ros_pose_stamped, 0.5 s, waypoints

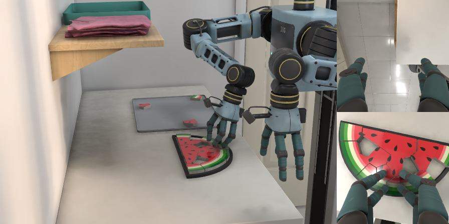R 328 48 42, 34 6 -94, 21 -98 1, 25, tips 19 -20 131, 19 21 131, -19 17 132, -19 -17 132. L 282 480 162, 0 0 -100, 0 -100 0, 112, tips 19 66 131, 19 -66 131, -19 -66 131, -19 66 131. Base. Camera 637 1388 602, -11 -94 -32, -99 12 -2
right_pose: {position: {x: 0.3278, y: 0.0476, z: 0.0421}, orientation: {x: -0.979, y: -0.107, z: -0.173, w: 0.012}}
right_gripper: {position: 0.0247}
right_thumb: {thumb_x: 0.0186, thumb_y: -0.0203, thumb_z: 0.1311}
right_index: {index_x: 0.0186, index_y: 0.0205, index_z: 0.1308}
right_middle: {middle_x: -0.0186, middle_y: 0.0170, middle_z: 0.1318}
right_ring: {ring_x: -0.0186, ring_y: -0.0171, ring_z: 0.1317}
left_pose: {position: {x: 0.2815, y: 0.4802, z: 0.1617}, orientation: {x: 1.000, y: 0.000, z: -0.001, w: 0.001}}
left_gripper: {position: 0.1117}
left_thumb: {thumb_x: 0.0186, thumb_y: 0.0661, thumb_z: 0.1310}
left_index: {index_x: 0.0186, index_y: -0.0661, index_z: 0.1310}
left_middle: {middle_x: -0.0186, middle_y: -0.0661, middle_z: 0.1310}
left_ring: {ring_x: -0.0186, ring_y: 0.0661, ring_z: 0.1310}
base: {forward: 0.0000, left: 0.0000, turn_left: 0.000}

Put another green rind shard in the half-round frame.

right_pose: {position: {x: 0.3280, y: 0.0466, z: 0.0406}, orientation: {x: -0.979, y: -0.107, z: -0.173, w: 0.012}}
right_thumb: {thumb_x: 0.0186, thumb_y: -0.0205, thumb_z: 0.1312}
right_index: {index_x: 0.0186, index_y: 0.0208, index_z: 0.1309}
right_middle: {middle_x: -0.0186, middle_y: 0.0130, middle_z: 0.1308}
right_ring: {ring_x: -0.0186, ring_y: -0.0131, ring_z: 0.1308}
left_pose: {position: {x: 0.2815, y: 0.4801, z: 0.1617}, orientation: {x: 1.000, y: 0.000, z: -0.001, w: 0.000}}
